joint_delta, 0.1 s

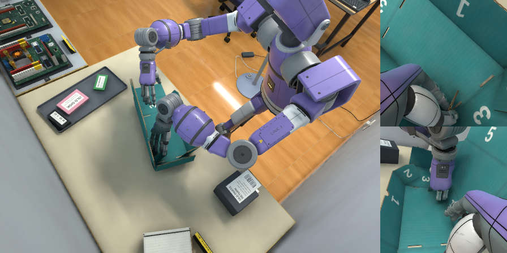R joints 63 39 -28 94 83 -84 -24, 494 -150 109, -19 16 -97, 50 86 5, 96, tips 15 -12 123, 21 106 124, 4 106 125, -13 107 122. L joints 87 18 -72 84 45 -96 -42, 549 99 56, 31 72 -62, -5 66 75, 27, tips 25 -40 124, 19 -61 126, 8 -104 127, -12 -107 122. Torso joints 454. Base. Camera 667 467 960, -26 -42 -87, -93 35 10

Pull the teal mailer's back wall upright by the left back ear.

R491521522495513497549500t500500500i500500500m500500500r500500500 L500490482467491491491485t495461478i500534483m503489498r500500500
